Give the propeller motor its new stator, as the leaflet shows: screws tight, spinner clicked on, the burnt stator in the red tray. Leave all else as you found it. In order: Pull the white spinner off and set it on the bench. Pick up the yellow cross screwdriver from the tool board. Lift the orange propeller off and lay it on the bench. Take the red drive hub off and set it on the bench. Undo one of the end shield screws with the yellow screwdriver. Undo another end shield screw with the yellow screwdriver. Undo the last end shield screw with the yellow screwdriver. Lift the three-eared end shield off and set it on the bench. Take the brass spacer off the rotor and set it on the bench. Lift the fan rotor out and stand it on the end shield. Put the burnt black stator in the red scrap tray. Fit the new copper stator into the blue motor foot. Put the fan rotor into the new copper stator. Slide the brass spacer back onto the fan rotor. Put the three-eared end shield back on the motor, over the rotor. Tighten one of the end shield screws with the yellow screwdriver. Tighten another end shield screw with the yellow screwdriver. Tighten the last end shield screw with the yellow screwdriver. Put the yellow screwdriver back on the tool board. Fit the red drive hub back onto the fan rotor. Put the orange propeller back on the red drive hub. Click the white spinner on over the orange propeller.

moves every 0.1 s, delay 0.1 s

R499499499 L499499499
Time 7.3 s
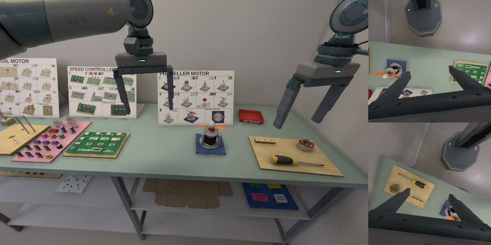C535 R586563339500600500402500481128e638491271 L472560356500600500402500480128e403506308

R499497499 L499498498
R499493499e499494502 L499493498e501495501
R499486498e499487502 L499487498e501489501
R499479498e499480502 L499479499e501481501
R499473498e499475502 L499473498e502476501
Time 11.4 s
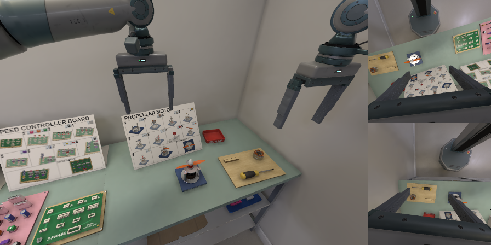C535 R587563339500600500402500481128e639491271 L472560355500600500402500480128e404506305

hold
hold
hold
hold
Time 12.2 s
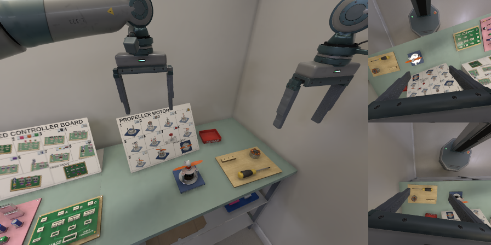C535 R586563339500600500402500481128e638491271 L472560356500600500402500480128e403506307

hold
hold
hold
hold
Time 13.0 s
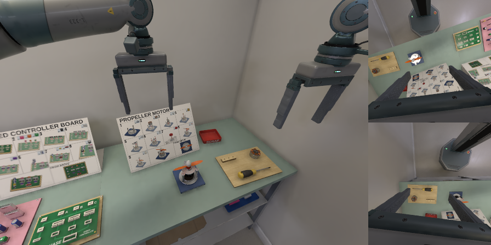C535 R587563339500600500402500481128e638491271 L472560355500600500402500480128e403506307

R516510500501496500500
R522516501501494500500
R528522501501492500500
R532528501501491500500
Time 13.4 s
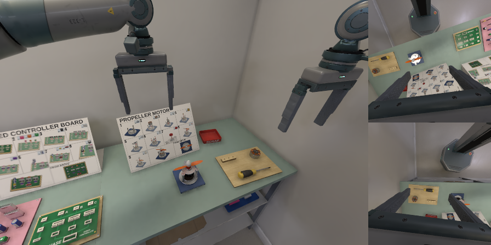C535 R592567339500600500403500476128e641495270 L472560355500600500402500480128e403506308

R535534500501489500500
R535540500500487499500
R534547500500485499500
R532553500500483499500
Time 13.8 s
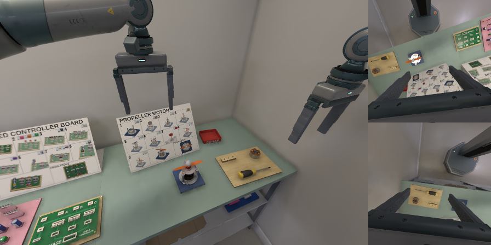C535 R603578340499600501407499464128e650509268 L472560355500600500402500480128e403506308

R528558500500481499500e522562502
R522562499499480499500e519566505
R515565500499478499500e515569508
R508566500499477500500e511568508
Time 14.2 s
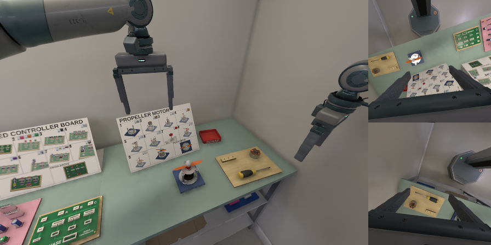C535 R612597340499600500416499445128e657528268 L472560356500600500402500480128e402506308

R501565501500476500500e506570511
R495563502500476500500
R489560502500476499500 L499499498
R484556502500477499500e494568516
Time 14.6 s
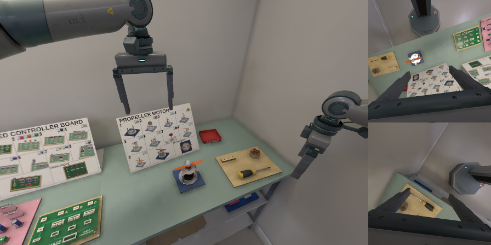C535 R613618341499600499434498425128e660549270 L472560355500600500402500480128e402506307

R480550503501478499500e491563516
R478543504501480500500e489553516
R477537504501481500500
R479530504501484500500
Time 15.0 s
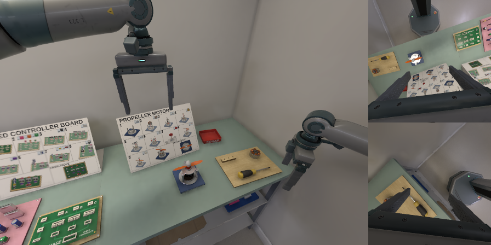C535 R607635343499600499454498411128e658569275 L472560355500600500402500480128e402506307

R481524503501487500500
R485517502501490499500
R490511501501493499500
R494505500
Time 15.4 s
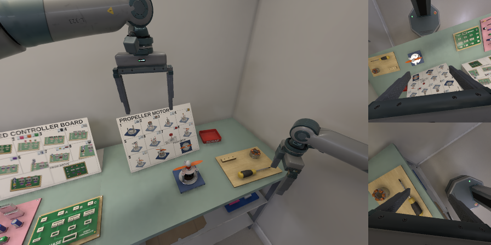C535 R601642344500600499467499406128e655580278 L472560355500600500402500480128e403506307

hold
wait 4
R499498498
hold
R499498497
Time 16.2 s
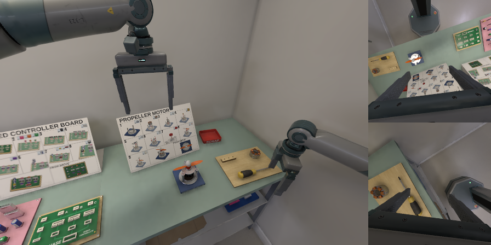C535 R600643344500600500469500405128e654582279 L472560355500600500402500480128e403506307

R499498498
hold
hold
R495500508500493500460 L509518501500484500460
R491500518500485500460 L520537503500469500460
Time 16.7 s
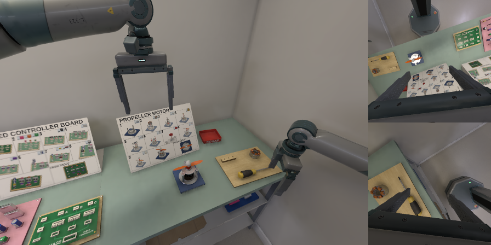C535 R600643344500600500470500405128e655581279 L472560355500600500402500480123e403506307

R488501527500479500460 L529553505500456500460
R487501531501477500464 L532558507500452500460e525514516
R487502531501476500500 L533560507501450500475e528514516
R487501531501476500500 L533559505501450500500e529515516
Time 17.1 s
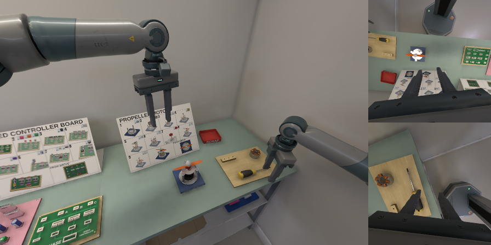C535 R597644353500600500491500400056e650589285 L481576357500600499421499438042e408509311

R486502530501476500500e479511529 L532559504501449499500e531517517
R486505530501477500500e481505528 L532559505501449499500
R488512526501480500500e484504523 L532560506501449499500
R491518521501484500500 L533560506501450499500
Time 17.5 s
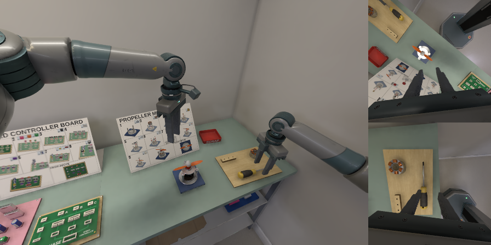C535 R593646363500600500517500402056e643593294 L492596360500600500466499406042e418514316

R495516512501490500500 L533560506501450499500
R497509506 L531557506501453500500
R498503501 L523545503501463500500
L515531502501475500500
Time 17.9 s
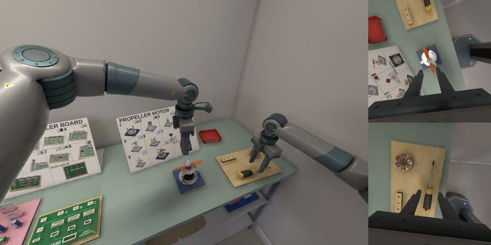C535 R591650367500600500528500404056e640595298 L502615362500600499520500402042e430521321

L508520501501485499500
L505515500501491499500
L503514499501494499500
L502514499
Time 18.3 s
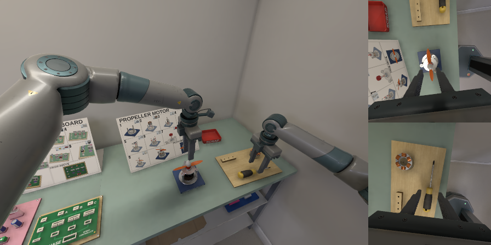C535 R591651367500600500529501404056e640595298 L505623362500600500537500407042e435526323

L500510499500499500500
hold
hold
hold
